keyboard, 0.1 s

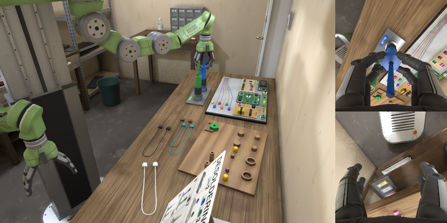R -414 586 555, 0 100 0, 78 0 63, 126, tips 18 -74 147, 18 74 147, -18 74 147, -18 -74 147. L 196 462 1269, 0 100 0, 98 0 22, 21, tips 19 18 146, 18 -19 146, -18 -16 145, -18 18 145. Base. Camera 1427, -1 51 86, 100 3 0

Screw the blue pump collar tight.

L> e6 x15
